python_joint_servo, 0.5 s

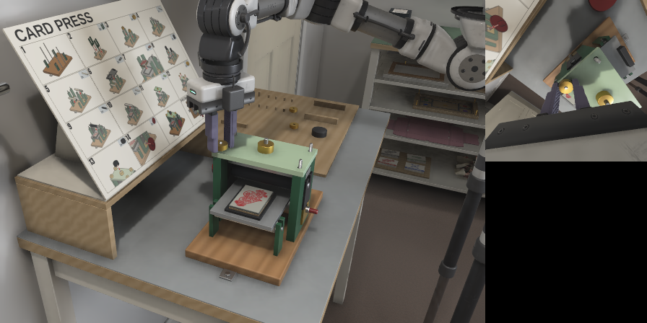R joints -5 108 -92 79 -72 91 115, 650 422 183, -1 1 -100, -52 -85 0, 25. Torso joints 618. Base. Camera 357 1095 550, 30 -82 -48, -93 -37 4
arm.servo_j([-0.092, 1.878, -1.606, 1.370, -1.255, 1.591, 2.013])
arm.gripper.move(0.025)
torso.move(0.618)
base.move(0.000, 0.000, 0.000)

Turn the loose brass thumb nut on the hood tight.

arm.servo_j([-0.101, 1.945, -1.693, 1.365, -1.175, 1.529, 2.920])
arm.gripper.move(0.035)
